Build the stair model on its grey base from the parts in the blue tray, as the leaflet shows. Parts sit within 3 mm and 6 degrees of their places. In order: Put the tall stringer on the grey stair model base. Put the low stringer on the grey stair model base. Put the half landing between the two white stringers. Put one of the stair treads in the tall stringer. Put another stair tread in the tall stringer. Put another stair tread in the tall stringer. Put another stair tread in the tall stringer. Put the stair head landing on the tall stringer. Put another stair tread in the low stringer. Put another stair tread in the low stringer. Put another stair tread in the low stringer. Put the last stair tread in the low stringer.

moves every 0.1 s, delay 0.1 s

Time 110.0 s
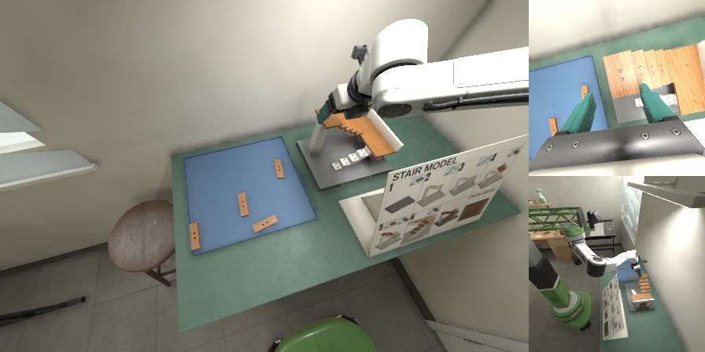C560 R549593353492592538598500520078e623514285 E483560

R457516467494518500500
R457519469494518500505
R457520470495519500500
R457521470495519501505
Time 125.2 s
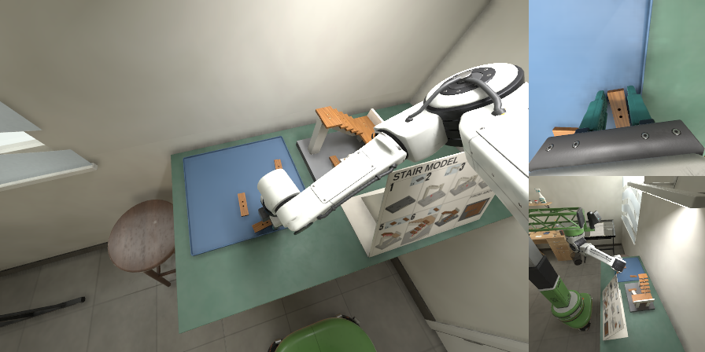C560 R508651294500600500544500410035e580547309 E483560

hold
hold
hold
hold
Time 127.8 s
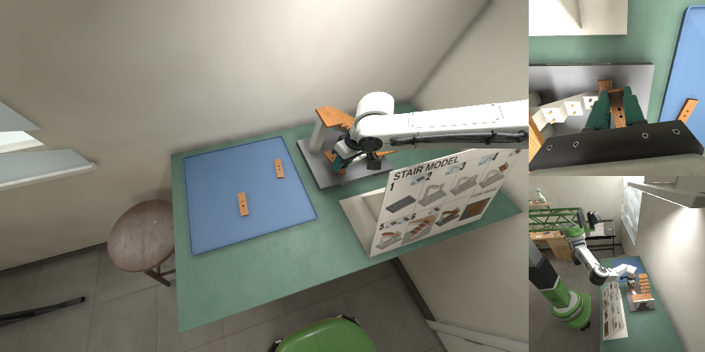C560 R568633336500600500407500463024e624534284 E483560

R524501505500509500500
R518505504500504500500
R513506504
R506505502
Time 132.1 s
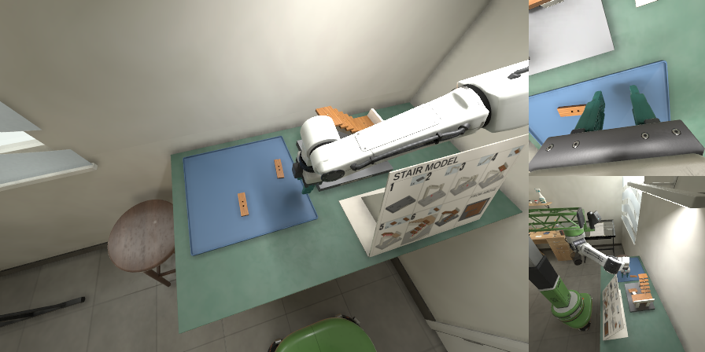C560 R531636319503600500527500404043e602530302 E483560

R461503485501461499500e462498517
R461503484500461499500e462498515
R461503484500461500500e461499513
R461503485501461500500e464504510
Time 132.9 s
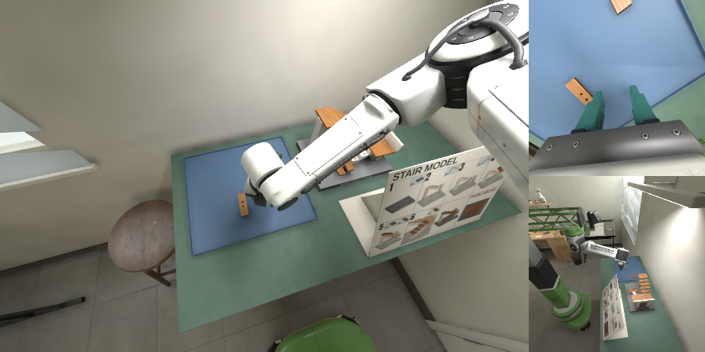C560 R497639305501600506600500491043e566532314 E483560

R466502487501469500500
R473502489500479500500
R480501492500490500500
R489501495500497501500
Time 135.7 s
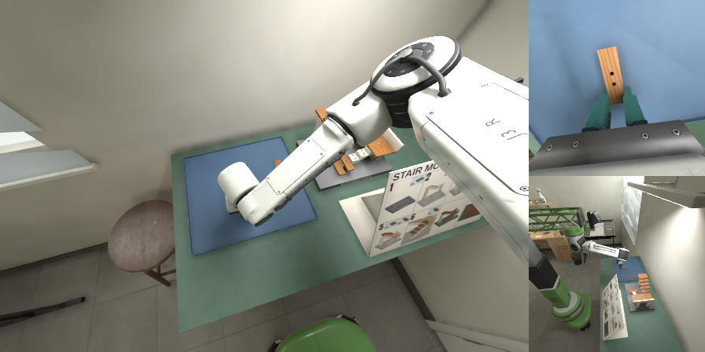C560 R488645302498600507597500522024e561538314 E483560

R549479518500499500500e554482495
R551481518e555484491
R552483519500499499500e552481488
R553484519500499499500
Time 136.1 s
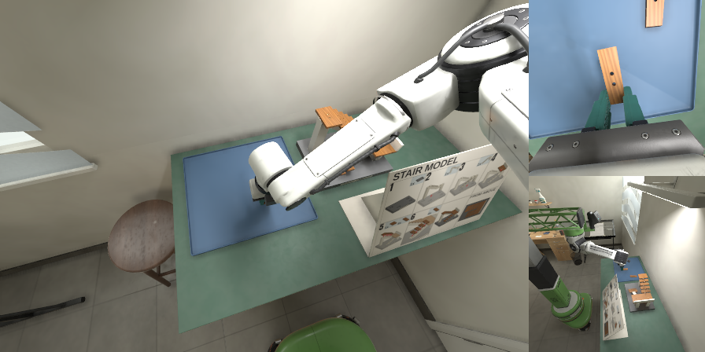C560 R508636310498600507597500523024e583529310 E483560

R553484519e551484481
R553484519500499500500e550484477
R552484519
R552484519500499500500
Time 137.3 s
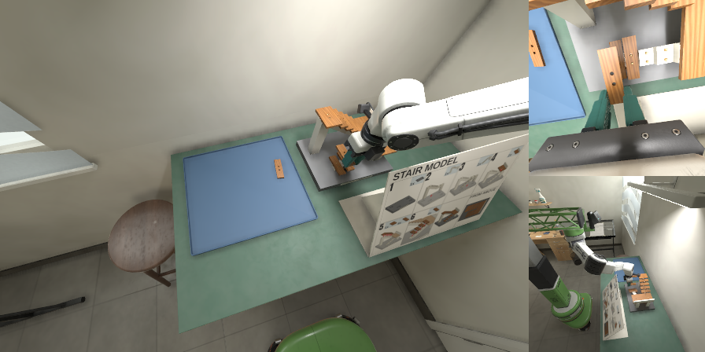C560 R573621334498600506596500528024e625512282 E483560

R523514512
R515517509
R508517507
R505514505
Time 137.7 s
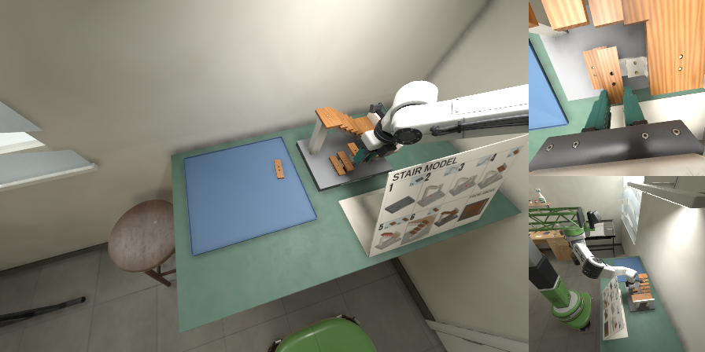C560 R582627339498600506596500528024e626517282 E483560

R502508502
hold
R500500500500499500500
hold
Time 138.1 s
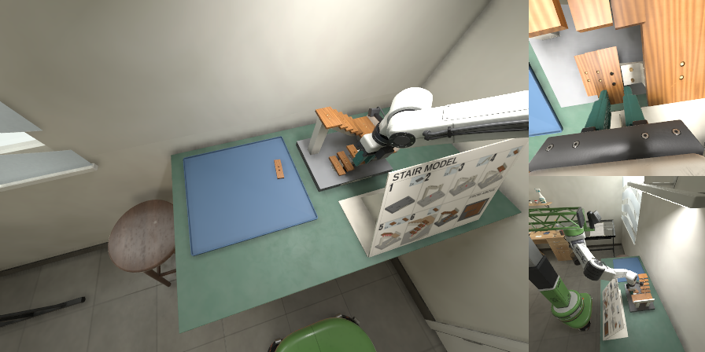C560 R583630340498600506596500528024e626519282 E483560

hold
hold
R500501500
R501502500e502506498
R501503500500501500500e504510496
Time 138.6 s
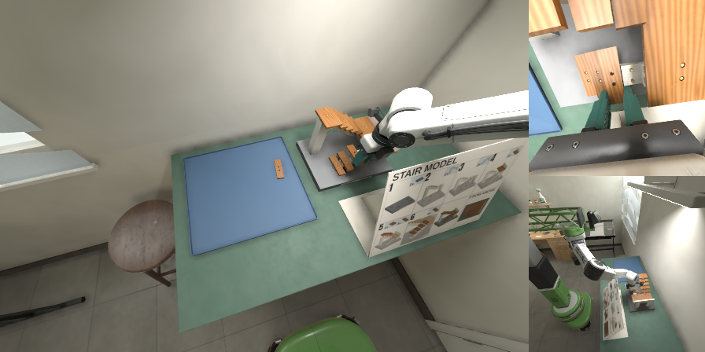C560 R583631340498600506596500529024e626519282 E483560

R500504500e503512497
R500504500e503510497
R500504499e503508497
R500504500e500505500
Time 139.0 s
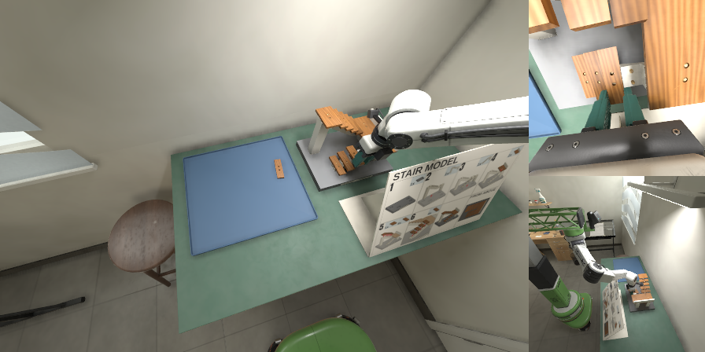C560 R583632340498600506596500528024e628524281 E483560

R500504500
R500504500
hold
hold
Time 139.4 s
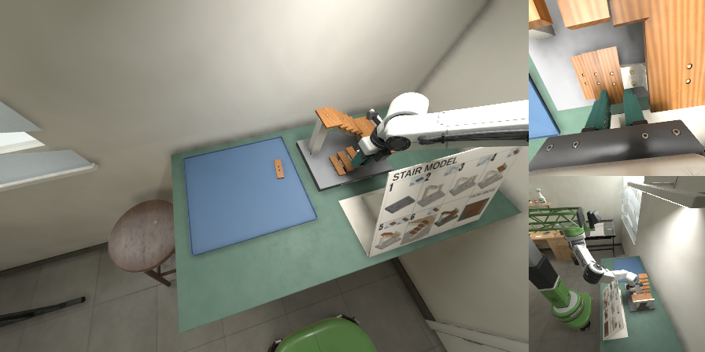C560 R583634340498600507596500528024e628525281 E483560

R500500500
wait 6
R500500500500500500510
hold
hold
hold
hold
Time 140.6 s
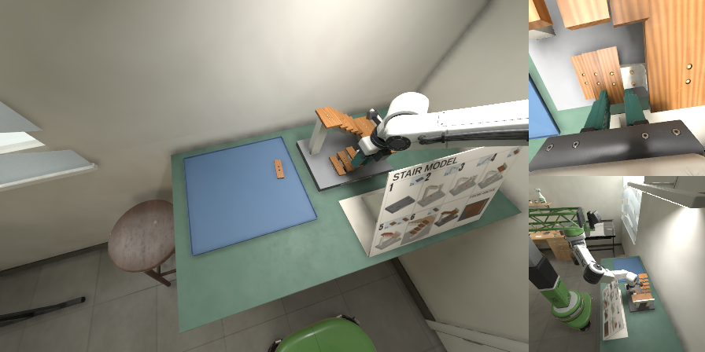C560 R583634340498600506596500528031e627525281 E483560

hold
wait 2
R500489498
R498478497500502500516
R485472497500510500500
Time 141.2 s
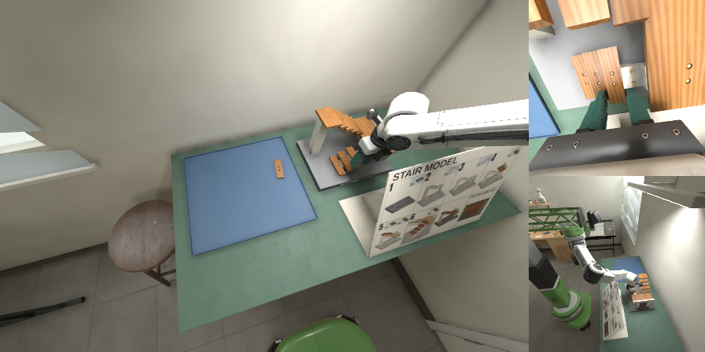C560 R583632340498600506596500528034e628524281 E483560

R468473498499519500535
R455477500499526500500
R450482502499529500540e479497523
R448486503498530501534e473500527
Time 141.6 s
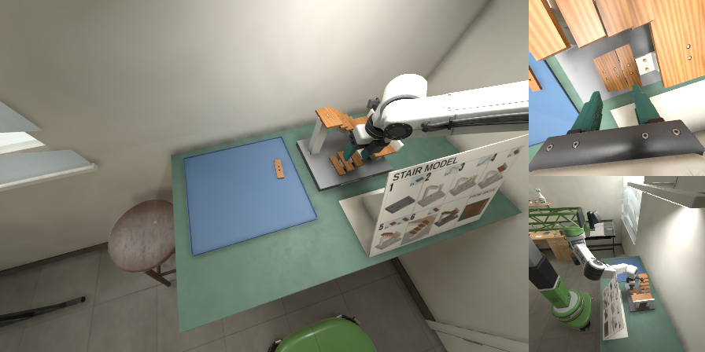C560 R569621339500600506600500499059e623519286 E483560

R448486505498531501530
R447487505499531501500
R447488505499531501500
R446492505499531501500
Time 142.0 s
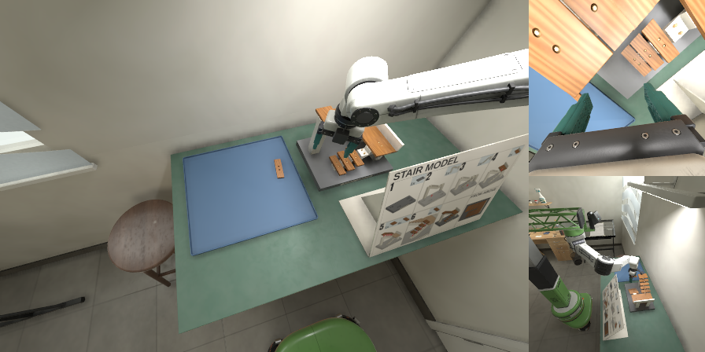C560 R550615341501600504592501461091e614519294 E483560

R446497504499531501500e464508524
R448506504500531501500e461512523
R451515505500530501500
R460530504500530502500
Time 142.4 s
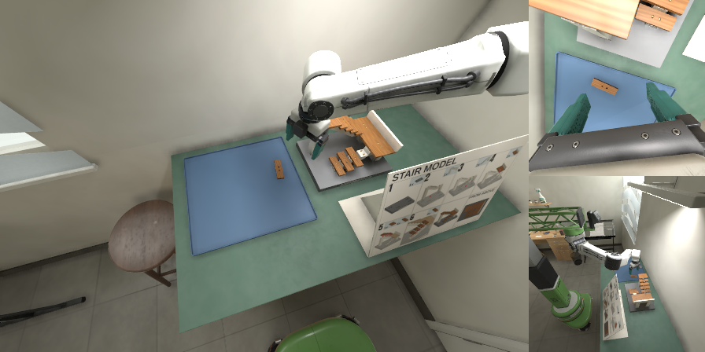C560 R525616343501600502561501421094e594527306 E483560

R470539503500530502500
R483544501501528501500e482533503
R492542501501524501500e487531500
R499533500501516501500e494524498
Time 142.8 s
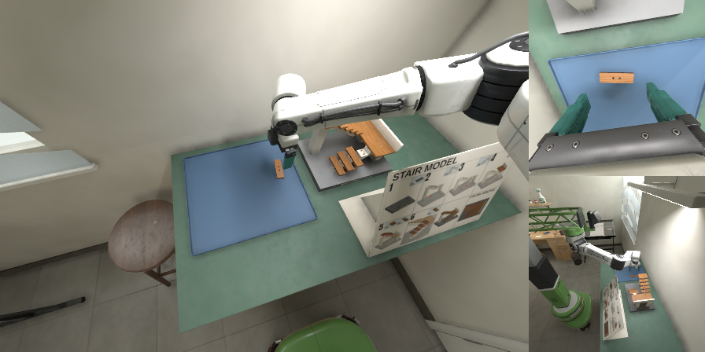C560 R514632344501600502524502403094e585541308 E483560

R500523500500507501500
R500511500
R501504500
R501500500501500500500
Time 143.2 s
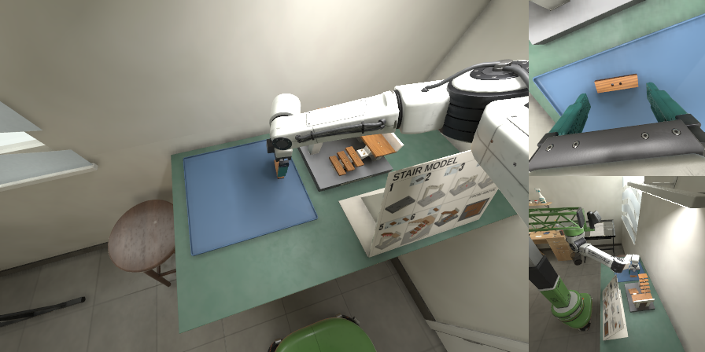C560 R514640344500600502514502401094e584545308 E483560

hold
hold
R500512500
R500523500
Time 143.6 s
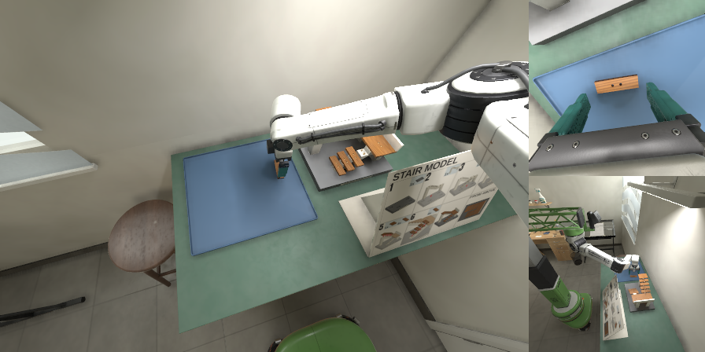C560 R514640345500600503514503401094e584546308 E483560

R500526500
R500520501
R500512500
hold
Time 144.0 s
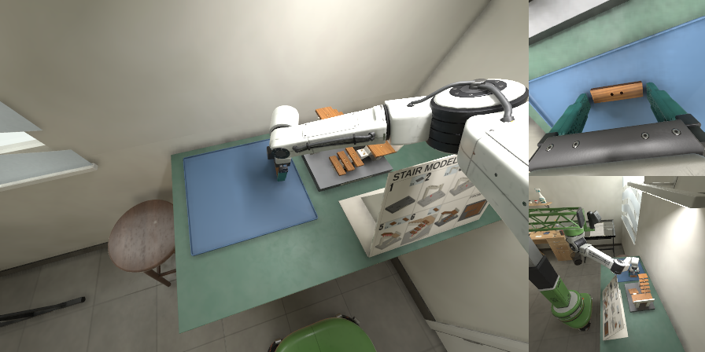C560 R514650345500600503514503401094e582552307 E483560

hold
R500500500500500500480
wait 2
R500499499
hold
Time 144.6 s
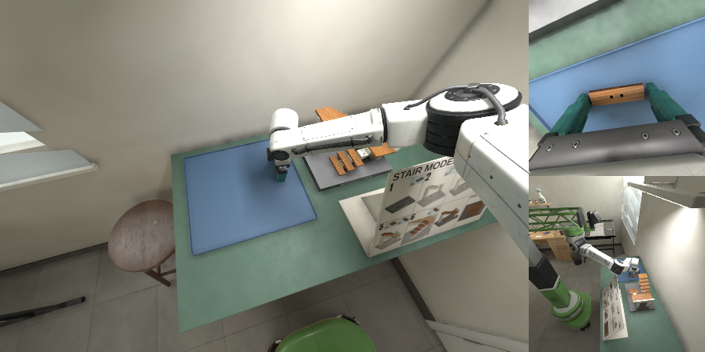C560 R514651345500600503514503401094e582552307 E483560

hold
hold
hold
hold
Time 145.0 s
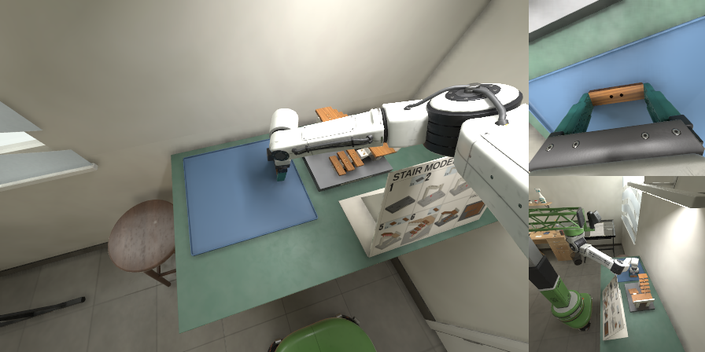C560 R514650344500600503514503401083e582552307 E483560

hold
R504491498e507491500
R511482496e514484500
R524477490
R535478484501499500500
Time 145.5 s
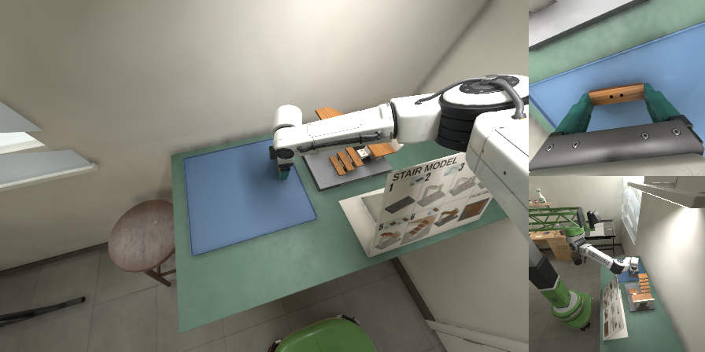C560 R519645342500600503514503401083e588547306 E483560

R543480481502497501500
R547483480501496500500
R549485483501497500500e544481477
R550485487502497500500e542478475
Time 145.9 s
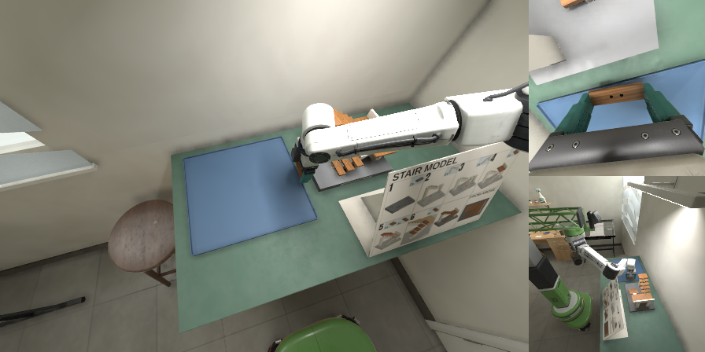C560 R535638336499600505518505402083e603542300 E483560

R551485494502497500500e537477475
R551484500502497500500
R550484508502497501500
R549485513501497501500
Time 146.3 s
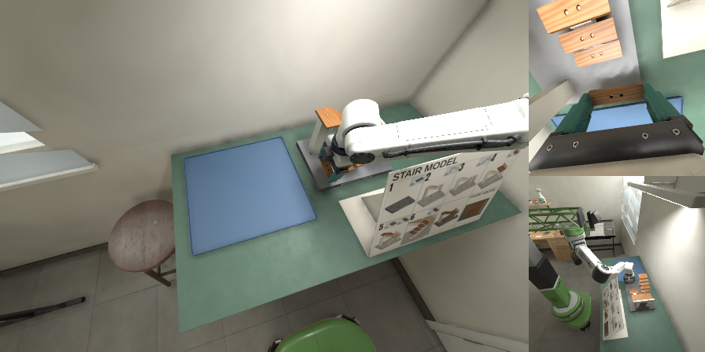C560 R559631335498600509523509403083e622531286 E483560

R546486519501497500500
R542487521502497500500e512483487
R536490519502498500500e509486490
R530492517502498500500e506489493
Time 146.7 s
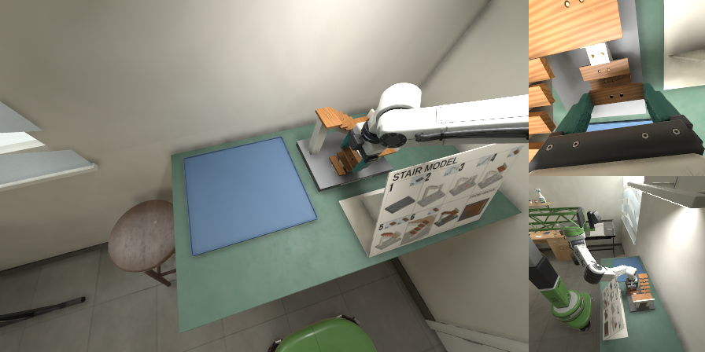C560 R577626343497599511527511404083e628524280 E483560

R524496514
R520499511
R514503508
R510505506
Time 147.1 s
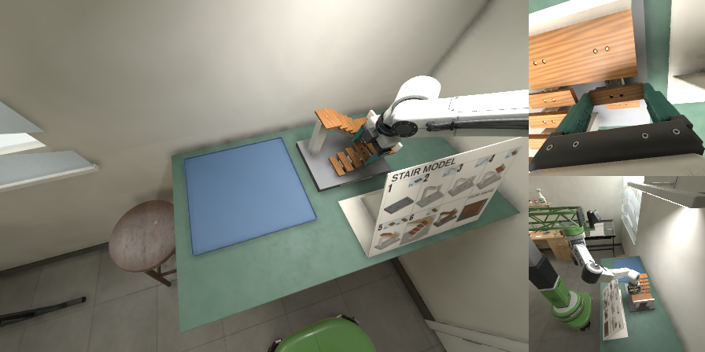C560 R585626348497599512528512405083e629524279 E483560

R505504504
hold
R500500500
hold
hold
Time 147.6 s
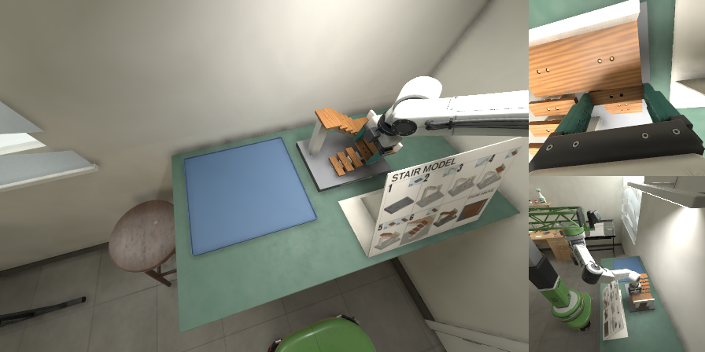C560 R587627349497599512528512405083e629525279 E483560

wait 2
R500501501500499500500
R500502501
R500502501
hold
R500501500
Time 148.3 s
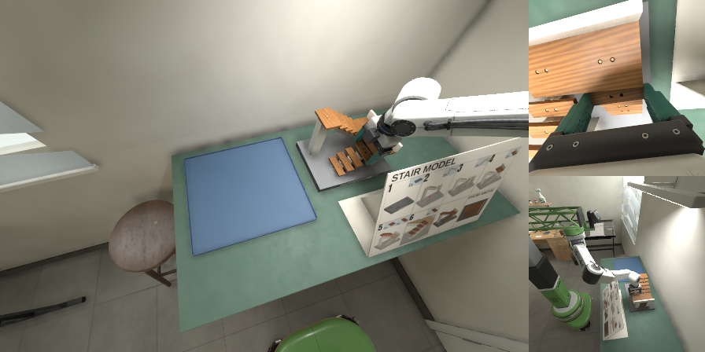C560 R587628349497599512528512405083e629526280 E483560

R500503500
R500504500
R500503500
R500503500
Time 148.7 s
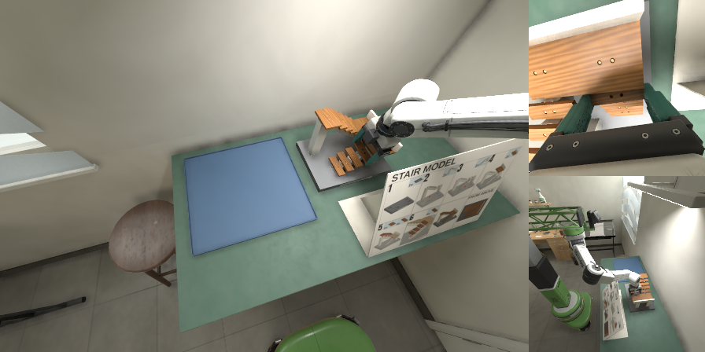C560 R587629349497599512528512405083e628527280 E483560

R500503499
R500502499
R500500500
hold
hold
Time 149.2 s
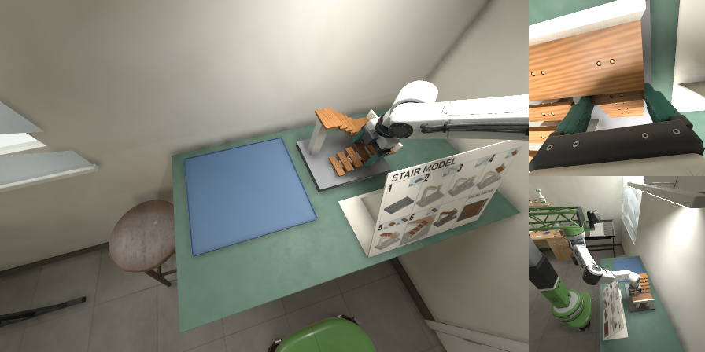C560 R587630349497599512528512405083e628527280 E483560

hold
hold
hold
R500500499
R500500499500500500510
R500500499500500500505
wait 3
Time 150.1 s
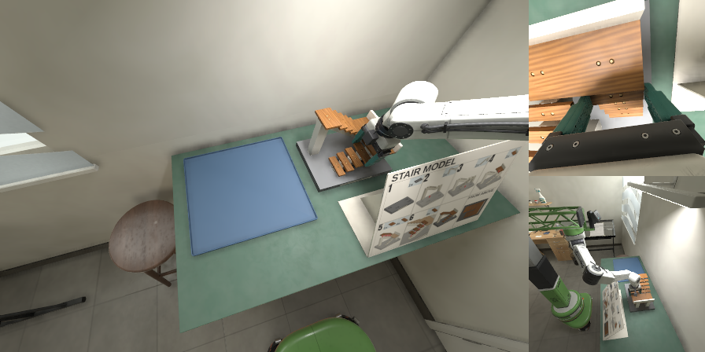C560 R587630349497599512528512405093e628527280 E483560

R500499500
hold
hold
hold
R500490499
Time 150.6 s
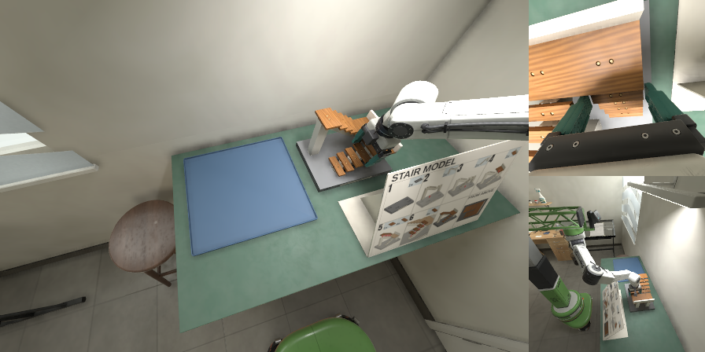C560 R587630349497599512528512405088e628527280 E483560

R501478497
R503465496
R506459495499500500506
R516456498496500499500e501466494
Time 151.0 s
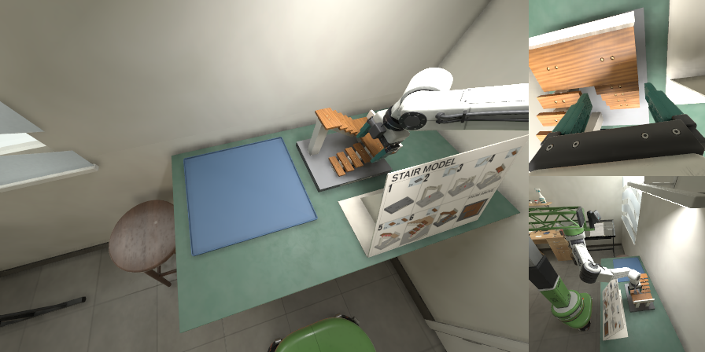C560 R588619348497599512528513405088e630522277 E483560

R525458503493500498500e497468498
R527463505492500498500e495475501
R525469505493500498500e496482500
R520477504e497487500
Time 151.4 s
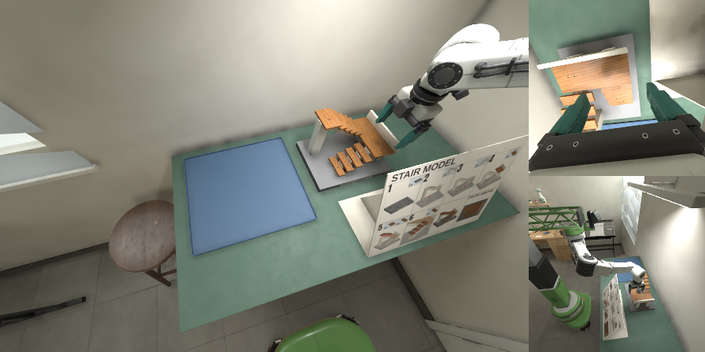C560 R597603349499600503528503404094e630509275 E483560

R514484503498500499500e499493499
R507491502e499496500
R502497501499500500500
hold
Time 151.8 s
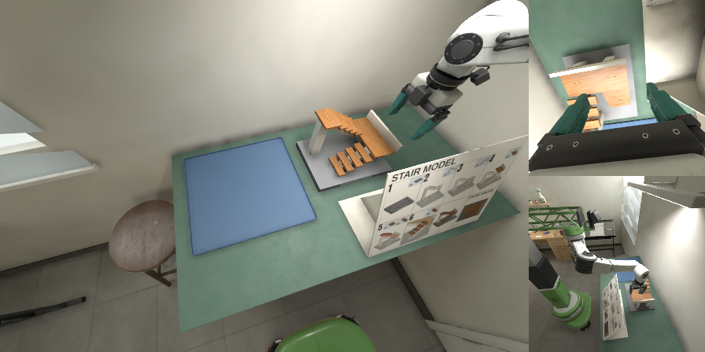C560 R602597350500600500529500404094e629505275 E483560

hold
hold
hold
hold
